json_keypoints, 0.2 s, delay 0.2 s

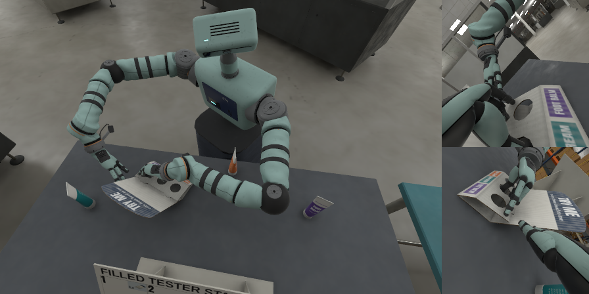R 610 -111 34, 14 -2 -99, 10 99 0, 24, tips 47 87 63, 23 120 82, 4 129 85. L 524 0 28, 20 -28 -94, -52 78 -35, 57, tips 15 10 102, 13 -84 105, 5 -36 62. Base. Camera 615 422 735, -44 -37 -82, -67 74 3
{"right": {"points": [592.4, -109.1, 153.0, 607.2, -133.4, 34.4, 611.8, -89.3, 34.2], "thumb": [46.9, 87.2, 62.6], "index": [22.9, 119.6, 82.3], "middle": [3.6, 128.6, 85.1]}, "left": {"points": [500.0, 34.6, 140.2, 503.4, 30.4, 14.3, 543.8, -29.5, 41.0], "thumb": [15.1, 9.7, 101.8], "index": [13.1, -83.5, 105.4], "middle": [5.3, -36.4, 62.5]}, "base": [0.0, 0.0, 0.000]}

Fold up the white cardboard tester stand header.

{"right": {"points": [592.1, -108.8, 153.0, 607.3, -133.2, 34.3, 611.7, -88.2, 34.2], "thumb": [47.5, 87.0, 62.6], "index": [25.4, 121.1, 80.3], "middle": [3.4, 128.5, 85.6]}, "left": {"points": [500.3, 34.8, 135.6, 507.8, 24.5, 12.5, 539.8, -23.1, 33.6], "thumb": [15.3, 6.5, 101.9], "index": [13.4, -74.0, 107.3], "middle": [5.3, -36.4, 62.6]}, "base": [0.1, -0.1, 0.000]}
